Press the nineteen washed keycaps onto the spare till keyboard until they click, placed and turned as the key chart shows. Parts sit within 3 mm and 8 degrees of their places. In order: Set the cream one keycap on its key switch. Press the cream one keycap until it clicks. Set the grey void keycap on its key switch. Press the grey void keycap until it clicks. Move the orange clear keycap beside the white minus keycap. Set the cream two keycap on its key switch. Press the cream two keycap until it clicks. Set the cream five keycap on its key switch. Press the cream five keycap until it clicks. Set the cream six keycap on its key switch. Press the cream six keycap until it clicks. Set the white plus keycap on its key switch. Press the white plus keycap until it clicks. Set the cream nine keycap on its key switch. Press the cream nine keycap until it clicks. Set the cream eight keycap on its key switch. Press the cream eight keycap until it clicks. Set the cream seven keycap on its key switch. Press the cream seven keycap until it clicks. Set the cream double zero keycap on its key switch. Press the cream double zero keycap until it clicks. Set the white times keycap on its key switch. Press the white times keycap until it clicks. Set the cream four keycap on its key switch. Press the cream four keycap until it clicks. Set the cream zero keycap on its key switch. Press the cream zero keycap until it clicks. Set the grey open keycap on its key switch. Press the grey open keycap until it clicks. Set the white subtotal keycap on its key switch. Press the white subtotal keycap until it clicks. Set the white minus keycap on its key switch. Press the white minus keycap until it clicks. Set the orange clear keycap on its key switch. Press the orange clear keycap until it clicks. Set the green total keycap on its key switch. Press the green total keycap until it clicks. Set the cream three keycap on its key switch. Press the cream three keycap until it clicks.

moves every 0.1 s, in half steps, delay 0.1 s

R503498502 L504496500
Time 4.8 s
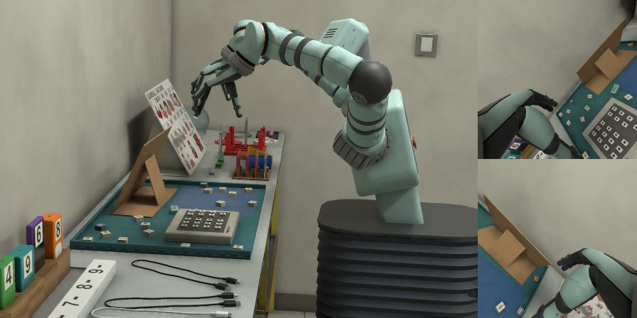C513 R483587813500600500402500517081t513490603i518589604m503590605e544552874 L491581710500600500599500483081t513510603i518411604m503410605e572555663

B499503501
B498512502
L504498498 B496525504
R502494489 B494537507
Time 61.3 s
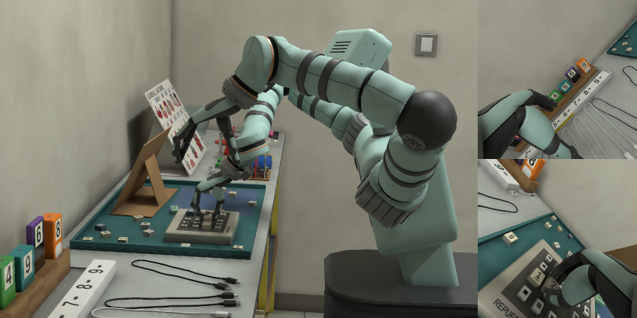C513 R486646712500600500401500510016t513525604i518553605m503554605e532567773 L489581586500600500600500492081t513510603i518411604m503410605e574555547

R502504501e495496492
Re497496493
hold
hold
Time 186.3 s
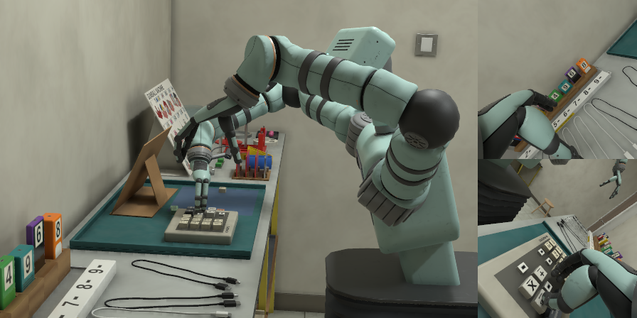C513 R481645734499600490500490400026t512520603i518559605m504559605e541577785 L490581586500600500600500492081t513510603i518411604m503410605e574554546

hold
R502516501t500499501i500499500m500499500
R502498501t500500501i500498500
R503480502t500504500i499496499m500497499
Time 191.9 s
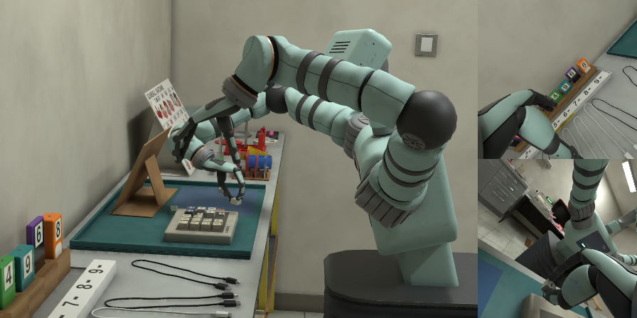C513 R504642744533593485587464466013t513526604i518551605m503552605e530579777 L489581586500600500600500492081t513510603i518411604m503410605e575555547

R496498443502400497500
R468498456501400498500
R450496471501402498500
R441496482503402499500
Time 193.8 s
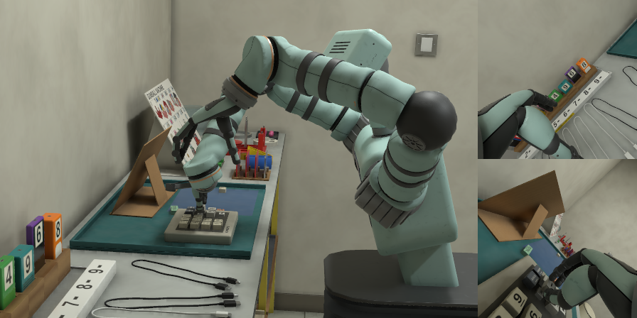C513 R480643730500592540501460592013t513525604i518551605m503552605e515561732 L489581586500600500600500492081t513510603i518411604m503410605e575555547

R502498504
hold
hold
hold
R502502501500498500500
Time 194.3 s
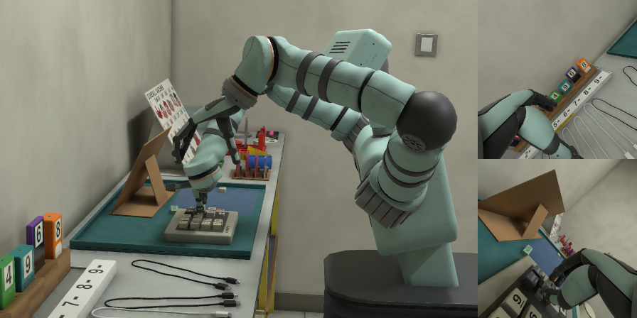C513 R480643731500592540501460592013t513525604i518551605m503552605e515561732 L489581586500600500600500492081t513510603i518411604m503410605e575555547

R501506503500496500500
R501508503500496500500
R501508503
R502506501
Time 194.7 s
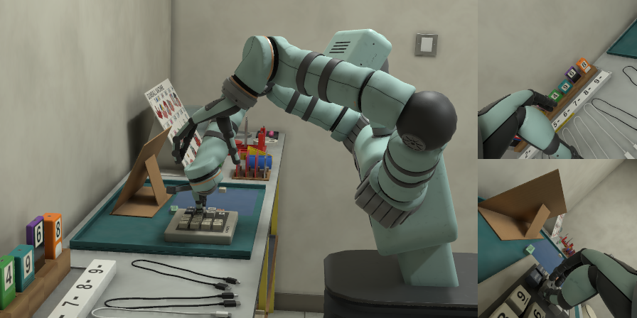C513 R480645731500592540498460592013t513525604i518551605m503552605e515562732 L489581586500600500600500492081t513510603i518411604m503410605e575555547

R502506501
hold
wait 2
Rt500501500i500499500m500499500
R503498502497500501500t499500500i500501500m500500501
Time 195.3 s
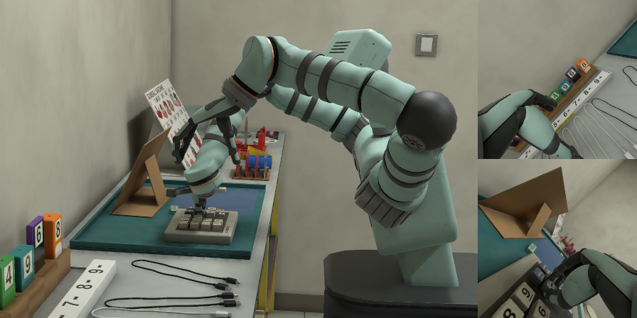C513 R480646731500592540498460592013t513526604i518551605m503552605e514564732 L489581586500600500600500492081t513510603i518411604m503410605e575555547

Rt500499500m500501500
R503498502497500501500t500498500i500502500m500502500
R502496504t500497500i500503500m500503499
R501494503496500500500t500497500i500504500m500504500
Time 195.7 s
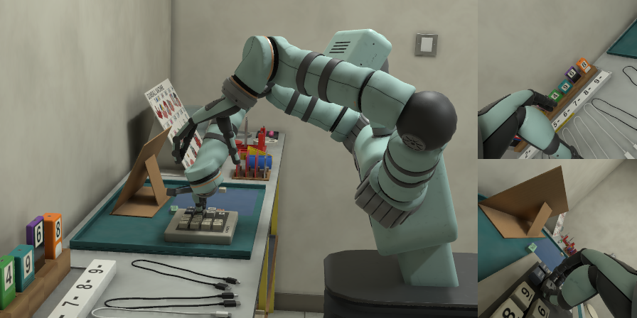C513 R480646731499592539498461592015t513524604i518552605m503552606e514563733 L489581586500600500600500492081t513510603i518411604m503410605e575555547

R501484506481500500500t500499500i500504500m500504500
R503476511467500500500
R503482525462500500500t500500501e528496591
R504494535468500499500
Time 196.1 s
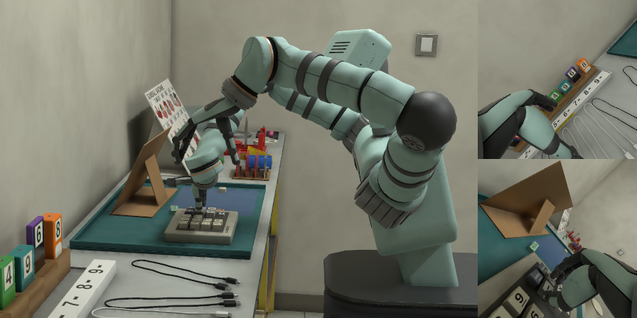C513 R480643732499597522498478597022t513522604i518557605m503557606e519561747 L489581586500600500600500492081t513510603i518411604m503410605e575555547

R502502527481500500500
R503508511
R502516501
R503524499t500499500
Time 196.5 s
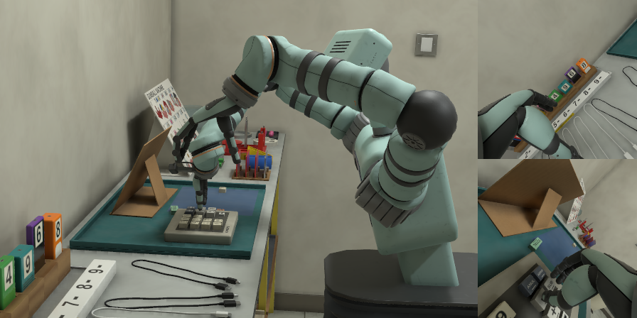C513 R480644736499599510498490599022t513522605i518557605m503557606e521562754 L489581586500600500600500492081t513510603i518411604m503410605e575555547

R502524504t500498500
hold
Rt499494501
R501520510502500497500t499493502
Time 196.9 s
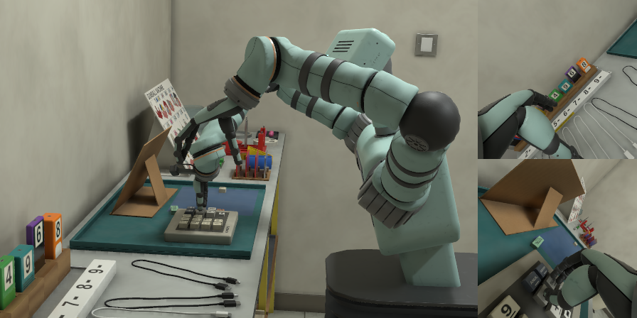C513 R480645735499600510498490600019t513526603i518557605m503557606e521563754 L490581585500600500600500492081t513510603i518411604m503410605e574555547

Rt500493502
Rt500492503
R503516507t500488502i500504500m501503500
R503502507t500481502i500509500m501509500
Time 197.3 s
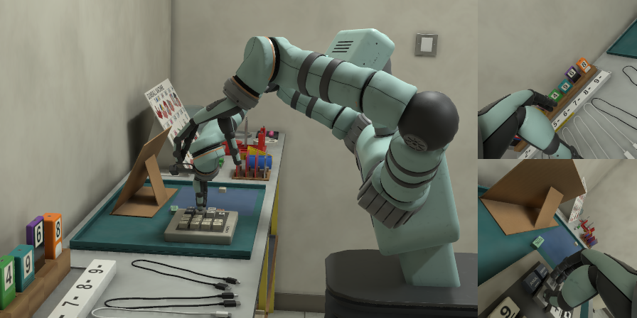C513 R480645735499600509498491600020t513525603i518557605m503557606e521563755 L490581586500600500600500492081t513510603i518411604m503410605e574555547

R501484506t500473501i500513500m500513500
R501474503t500472500
R503472499t500487499
R506472499t500503500
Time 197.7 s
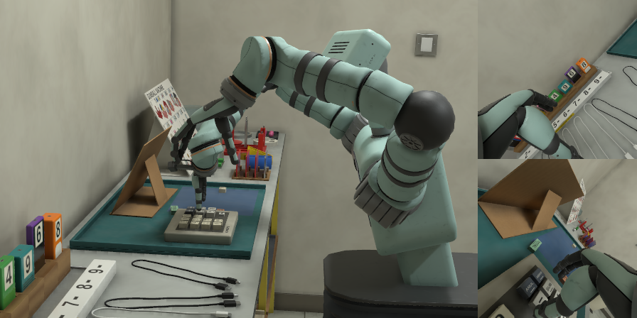C513 R479642736500599510498490599058t513499605i518569606m503570606e522561754 L489581586500600500600500492081t513510603i518411604m503410605e574555547

R504474500t500509500
R503480502t500509500
R502484501
hold
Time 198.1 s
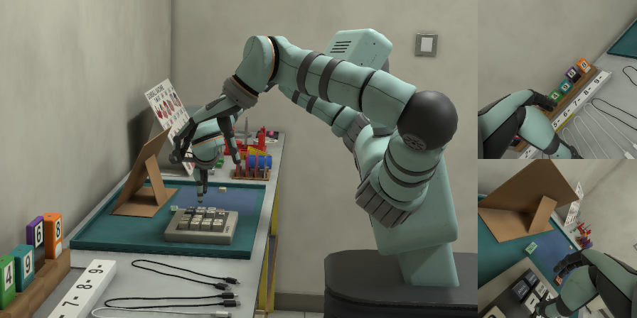C513 R480637736500599511498489599051t513507604i518570605m503571606e524557754 L489581586500600500600500492081t513510603i518411604m503410605e575555547

R502494501
hold
hold
B500499500
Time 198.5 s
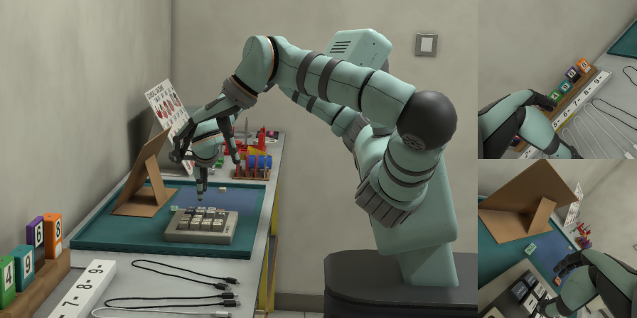C513 R480637736500599511498489599050t513508604i518570605m503571606e524557754 L489581586500600500600500492081t513510603i518411604m503410605e575555547

B500491500
B500476500
B500461499
B500452499
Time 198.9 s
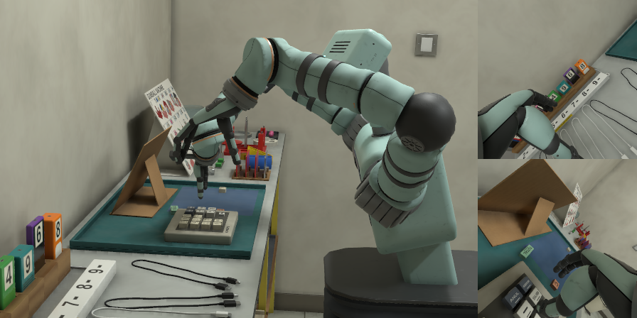C513 R480636741500599512498488599050t513508604i518570605m503571606e525557759 L490582591500600501600500492081t513510603i518411604m503410605e575555551

B500450499
B500455499
B500466499
B500481499
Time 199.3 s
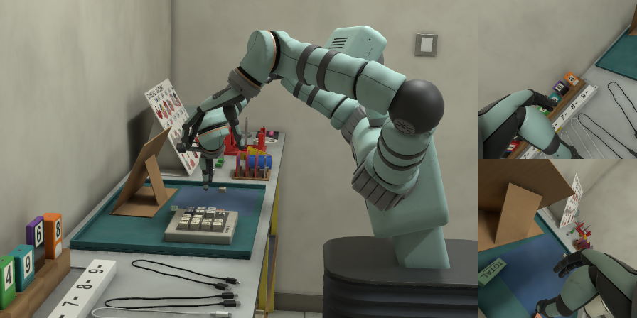C513 R483637765500600510499490599050t513508604i518570605m503571606e527557780 L492581616500600499600500491081t513510603i518411604m503410605e576555572

hold
hold
hold
hold
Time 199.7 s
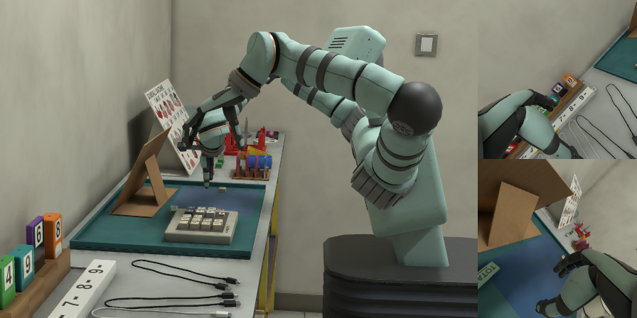C513 R483636766500599511499489599050t513508604i518570605m503571606e527557784 L491581616500600501600500491081t513510603i518411604m503410605e576555577

hold
R503500507
hold
hold
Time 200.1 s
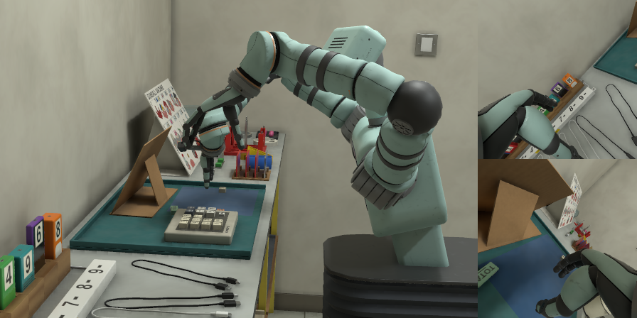C513 R483637767500599511499489599050t513508604i518570605m503571606e527557784 L492581617500600500600500491081t513510603i518411604m503410605e576555577

hold
R502500501m500499500
R503510502t500505500i500495500m500495500
R503520502500502500500
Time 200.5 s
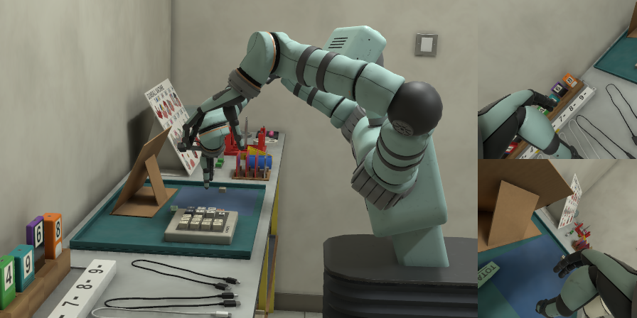C513 R483637767500599511499489599050t513508604i518570605m503570606e527557784 L492581617500600500600500491081t513510603i518411604m503410605e576555577

R504520500500512500500t500505500m500494500
R507514497497526501500t500504500i500496500
R511504493496548502500t500502500i500498500m500498500
R517500492494570501500t500504500i500497500m500498500
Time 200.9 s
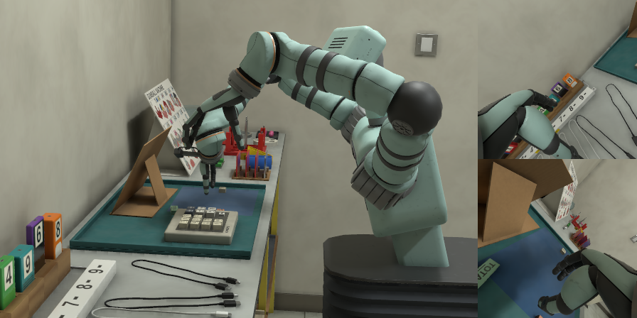C513 R484641766501600510513490599038t513513604i518565605m503564606e525560783 L491581617500600500600500491081t513510603i518411604m503410605e576555577

R518498490494580501500t499500500i500499500
R519498488496584502500t500504499i500497499m500498499
R519498488495586504500t499500500i500500499m500500499
R521498489495586504500i500501500m500501500
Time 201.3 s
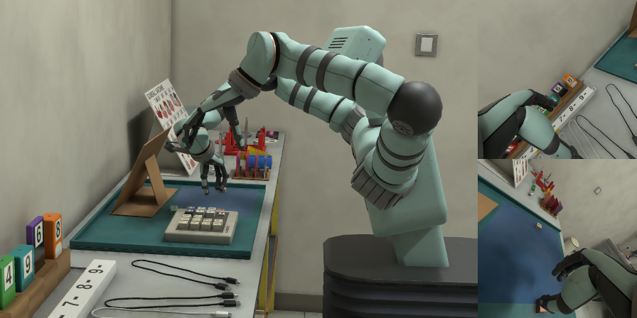C513 R488642763504600504574495567033t513516604i518562605m503562605e522567784 L491581617500600500600500491081t513510603i518411604m503410605e576555577

R521498489497586505500
R521498489497584505500
R517498492497572505500
R516502493500558504500
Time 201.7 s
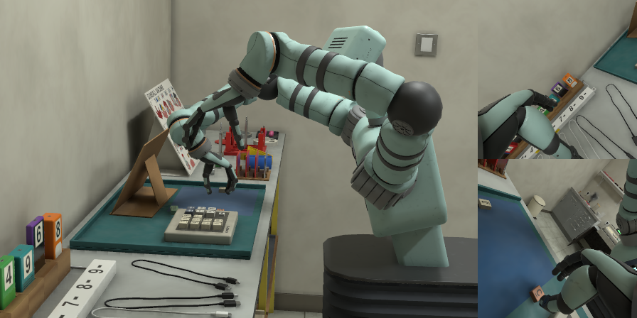C513 R491641760501600500598499518036t512515604i518564605m503563605e523573791 L491581617500600500600500491081t513510603i518411604m503410605e577555577

R512522496499538502500
R506538499500518500500
R503538499
R502528501
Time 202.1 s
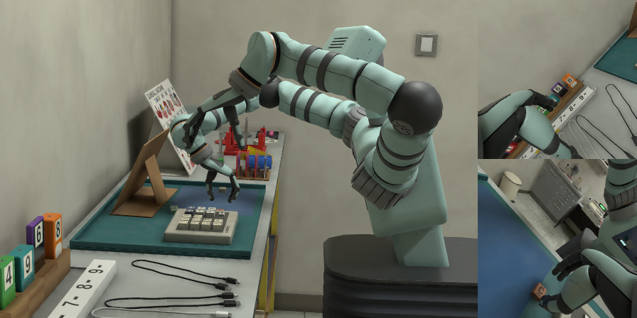C513 R493647759500600501600500494036t512515604i518564605m503563605e525579797 L492581617500600500600500491081t513510603i518411604m503410605e577555577

R502514501
hold
hold
hold
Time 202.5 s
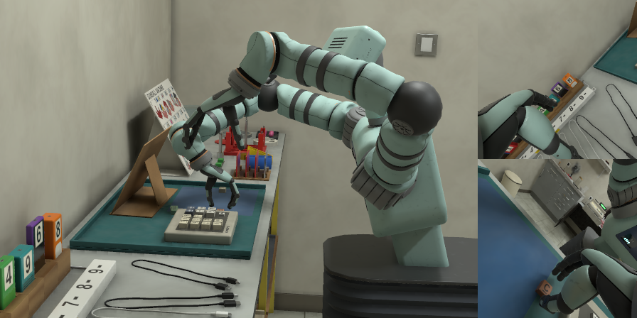C513 R493651759500600501600500494036t512515604i518564605m503563605e524581797 L491581617500600500600500491081t513510603i518411604m503410605e577555577

R501508503t500503500i500497500m500497500
R501516503t500509500i500492500m500491500
R502516504t500507500m500493500
R503510502t501505499i500497499m500498499
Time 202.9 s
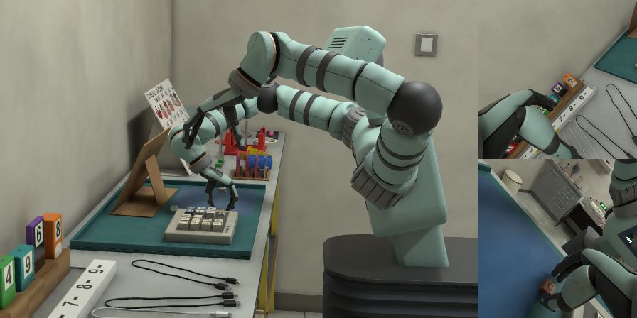C513 R493653760500600501600500494027t512520605i518559605m503558606e524583797 L491581617500600500600500491081t513510603i518411604m503410605e576555577

R502504501t500501500i500498500m500498500
Rt500503500i500496500m500495500
Ri500497500m500495500
Rt500504500i500496500
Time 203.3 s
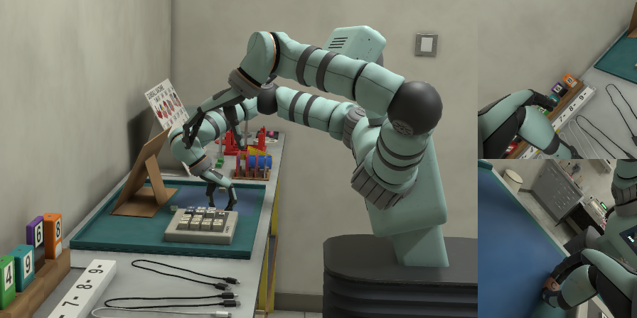C513 R492654760500600501600500494019t513523604i518555605m503554605e523584797 L491581617500600500600500491081t513510603i518411604m503410605e577555577

Rt500502500i500499500m500500499
Rt501506498i500497499m500498499
R503496499t501510497i500494498m500497499
R503482499t501510497
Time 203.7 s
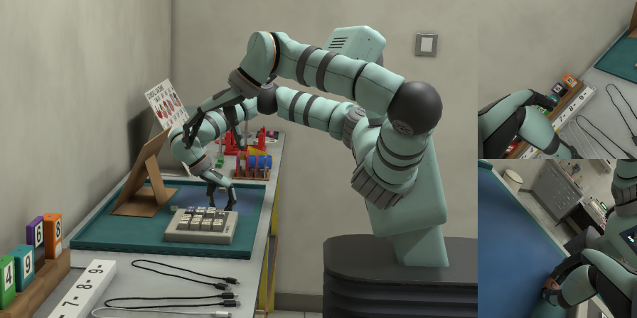C513 R492654760500600501600500494017t513524604i518554605m503554605e523584797 L491581617500600500600500491081t513510603i518411604m503410605e576555577

R503462499499498502500i499493498m501496499
R503442499499496502500
R502434497500490500500
R502454485500468500500
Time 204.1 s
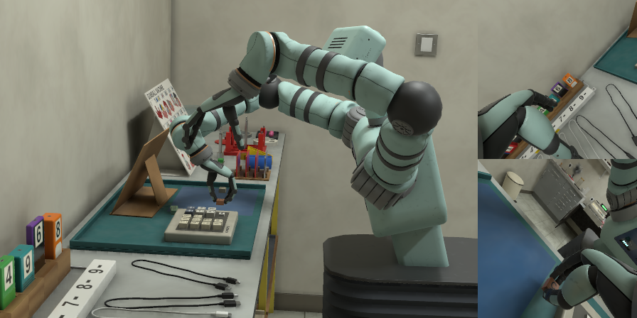C513 R492645760499600500600501497016t513525604i517553605m504553605e525579797 L491581617500600500600500491081t513510603i518411604m503410605e577555577

R503482473500442500500
R501494465500420500500
R501496458500406500500
R502496456501400498500
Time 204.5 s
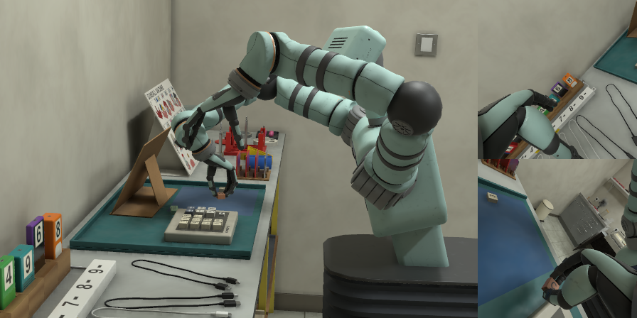C513 R492642753500600500590501544016t513525604i517553605m504553605e522572789 L491581617500600500600500491081t513510603i518411604m503410605e576555577

R504498455500400500500
R503498457499400502500
R503496457500400500500
R502496456500400500500
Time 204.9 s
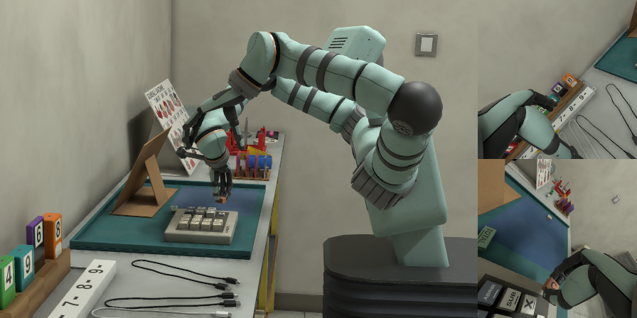C513 R492642743500600500534500594016t513525604i517553605m504553605e519565776 L492581617500600500600500491081t513510603i518411604m503410605e577555577

R502498456500400500500
R501498458499402502500
R502496459497402501500
R503496457498400499500
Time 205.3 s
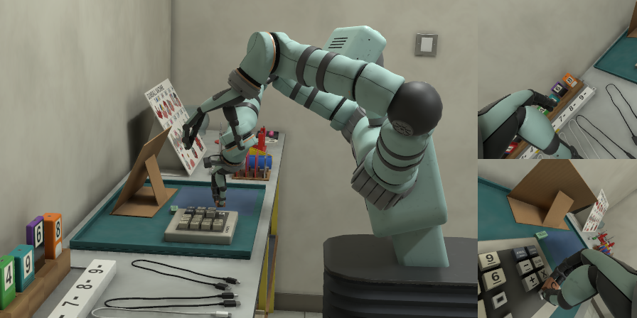C513 R492642733500600500460500591016t513525604i517553605m504553605e521558771 L491581617500600500600500491081t513510603i518411604m503410605e576555577

R503496457500400500500
R501498458497402501500
R499498460497406501500
R501500468498424499500
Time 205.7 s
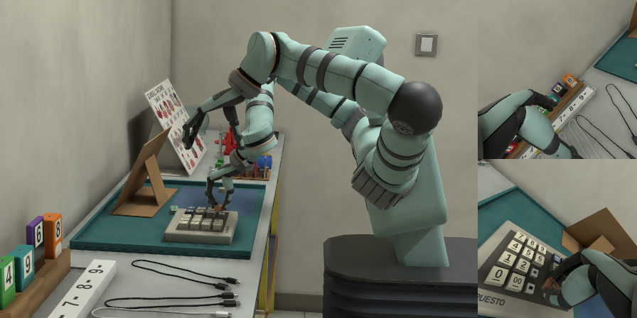C513 R492642723500600501408500538016t513525604i517553605m504553605e524555774 L492581617500600500600500491081t513510603i518411604m503410605e576555577

R502502478498446499500
R500506488497470501500
R501506498
R502504501498498499500
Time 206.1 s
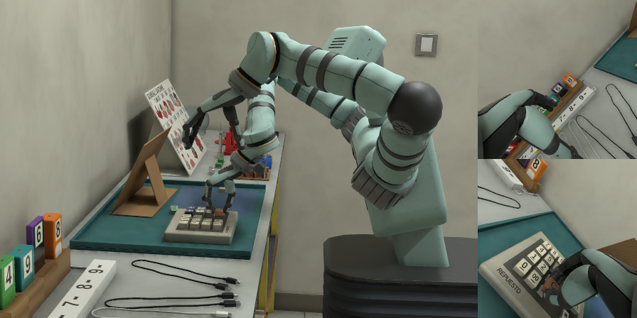C513 R492643719500600500400500504016t513525604i517553605m504553605e525557780 L491581617500600500600500491081t513510603i518411604m503410605e576555577

hold
hold
hold
R503506502499502502500
R503514502
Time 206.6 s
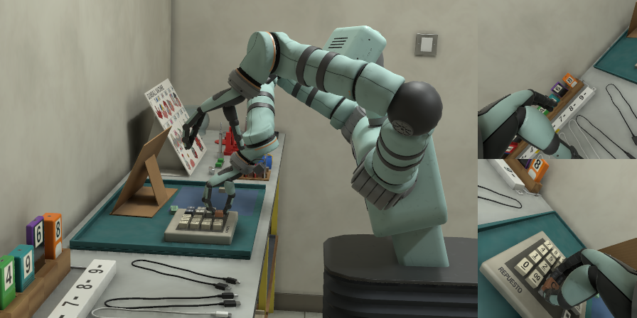C513 R492644719501600500400501503016t513525604i517553605m504553605e524558780 L492581617500600500600500491081t513510603i518411604m503410605e576555577

R503514502
R502510501
hold
R503500502
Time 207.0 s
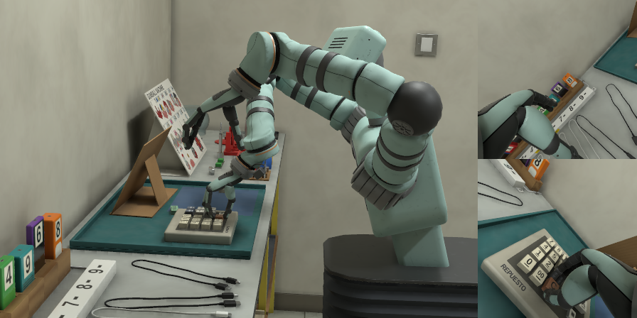C513 R492647719500600500400500504016t513525604i517553605m504553605e523560779 L491581617500600500600500491081t513510603i518411604m503410605e576555577

Rt500510497i501494498
hold
Rt500507498i500496499
R502496501501500503500t500502500i499499500m500499500
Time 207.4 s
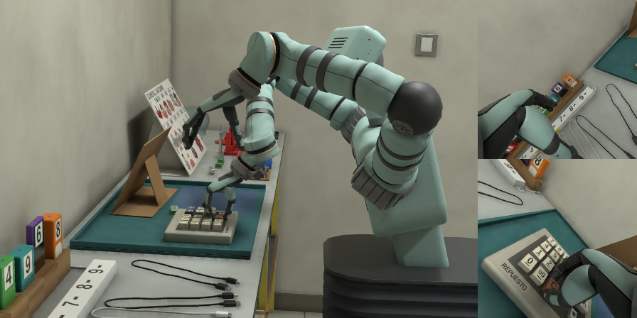C513 R493647719500600500400500504016t513525604i518553605m504553605e523560779 L491581617500600500600500491081t513510603i518411604m503410605e576555577

Rt501499500i499501500m500501500
R503498502t501499500i499501500
R503498502499500502500t500498500i500502500m500502500
Rt500498500i500503500m500503500
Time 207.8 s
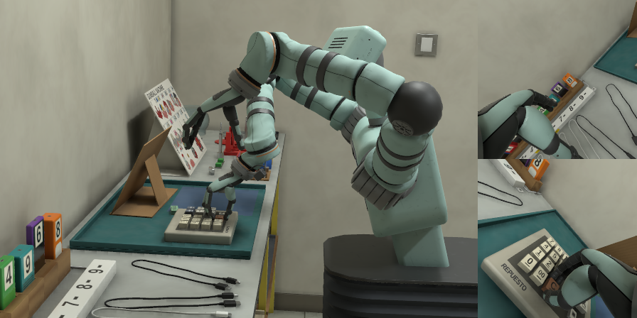C513 R493647719499600500400499504019t513523604i517555605m504554606e523560779 L492581617500600500600500491081t513510603i518411604m503410605e576555577

R502494501501500503500t500497500i500503500m500503500
R502484501501500506500t500498500m500504500
R501478503501500510500i500502500
R488482504500500512500t500499500
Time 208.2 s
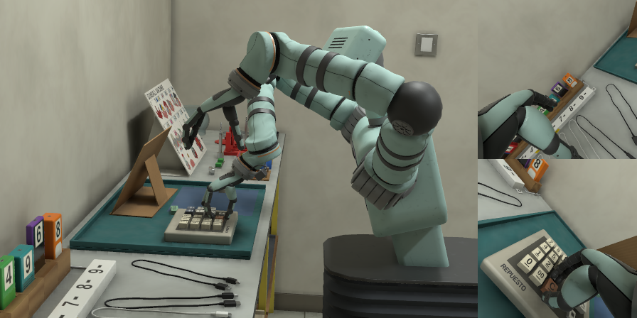C513 R492646719497600500400497504024t513521604i517558605m504558606e523559778 L491581617500600500600500491081t513510603i518411604m503410605e576555577

R475490506501500510500
R479498503
R492506502
R499516502499500502500
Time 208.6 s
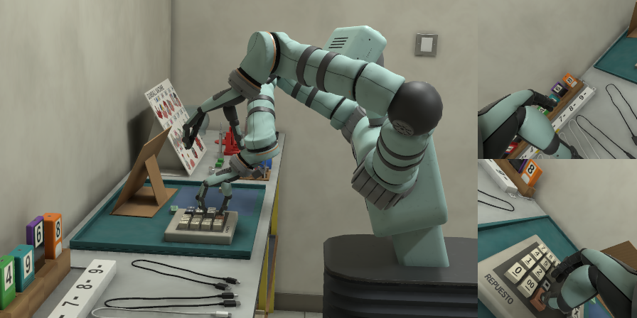C513 R488644719490600501401490504026t513520604i517559605m504559606e523558778 L491581617500600500600500491081t513510603i518411604m503410605e576555577

R501524503
R501524503
R498522506t501498501
hold
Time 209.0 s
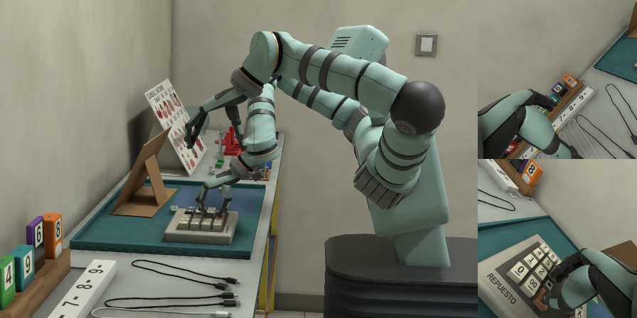C513 R489645719490599500401490504024t512523603i517559605m504559606e523560778 L493581617500600500600500491081t513510603i518411604m503410605e576555577

Rt502495502
R497518505t502491502i500504500m500504499
R497500505t502484502i500510500m500509499
R497480505501502503500t502477501i500513500m500513500
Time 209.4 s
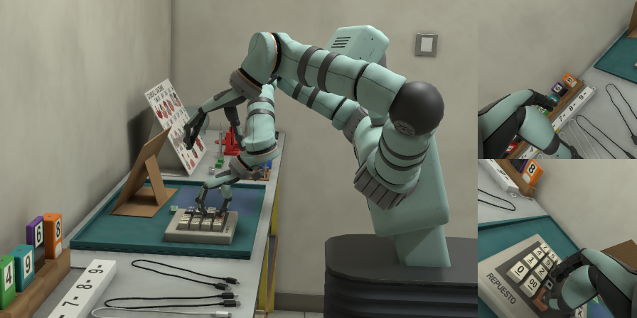C513 R488645719491600500401491504026t512522603i517559605m504560605e523560779 L492581617500600500600500491081t513510603i518411604m503410605e576555577

R496476510499508502500t501476500
R494478520497518501500t500489499
R477488547493544500500t499502500
R457494572490570501500t499507500
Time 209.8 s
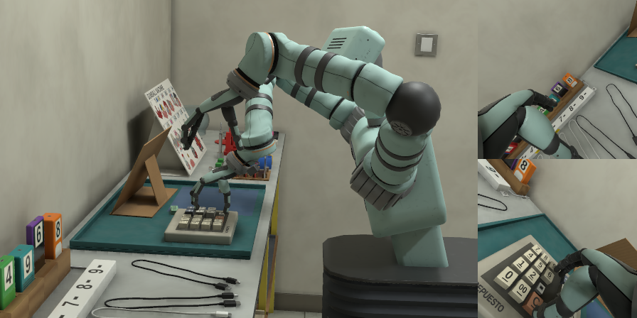C513 R486642722491600500401491511061t514499604i517572605m504572605e525558780 L491581617500600500600500491081t513510603i518411604m503410605e576555577

R444498590486586500500
R437500600485594502500
R438500605485596505500
R442498603486596508500
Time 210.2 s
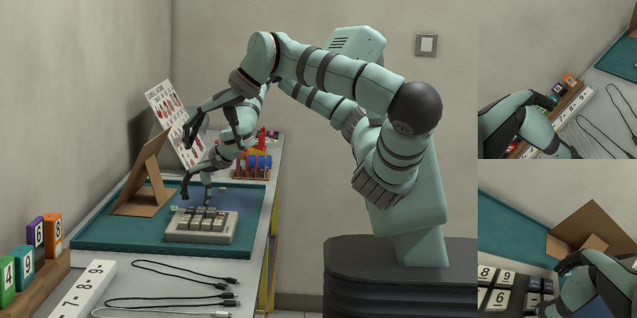C513 R475642739489599495425495566055t513505604i517572605m504573605e525561784 L491581617500600500600500491081t513510603i518411604m503410605e576555577

R449498588490584508500
R460502572495568508500
R475522543496542507500
R489538521498520503500
